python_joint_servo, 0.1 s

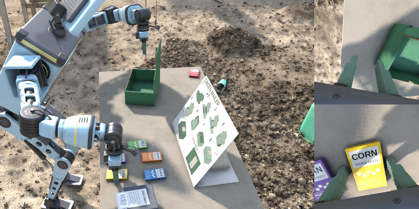R joints 128 70 -104 80 93 -81 0, 524 -536 814, 1 0 -100, 17 -99 1, 72. L joints 119 60 -70 106 98 -97 57, 509 298 947, 7 -19 -98, 17 -96 20, 34. Torso joints 326. Base. Camera 817 -1610 1948, -10 81 -58, 99 13 1
right.servo_j([2.232, 1.229, -1.810, 1.401, 1.622, -1.418, -0.002])
right.gripper.move(0.072)
left.servo_j([2.084, 1.048, -1.217, 1.845, 1.706, -1.687, 1.000])
left.gripper.move(0.034)
torso.move(0.326)
base.move(0.000, 0.000, 0.000)

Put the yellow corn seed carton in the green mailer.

right.gripper.move(0.068)
